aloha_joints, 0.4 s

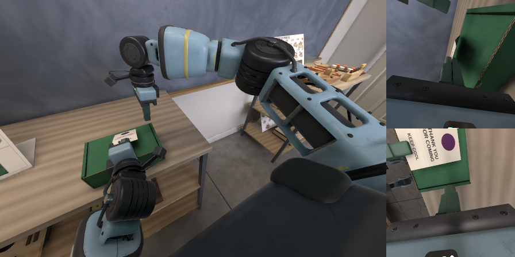R joints 132 18 -99 70 111 -86 -40, 594 -82 143, -1 14 -99, 100 0 -1, 0. L joints 55 2 -52 122 -36 -85 -47, 528 11 120, 98 -2 -20, -20 1 -98, 0. Torso joints 405. Base. Camera 186 -42 431, 64 -37 -68, -50 -87 0
[0.960, 0.027, -0.913, 2.131, -0.628, -1.487, -0.821, 0.00, 2.311, 0.321, -1.728, 1.219, 1.931, -1.493, -0.694, 0.00, 0.405, 0.000, 0.000, 0.000]

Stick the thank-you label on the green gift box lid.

[0.915, 0.055, -0.938, 2.117, -0.657, -1.443, -0.776, 0.00, 2.293, 0.179, -1.738, 1.107, 1.939, -1.472, -0.668, 0.00, 0.405, 0.000, 0.000, 0.000]
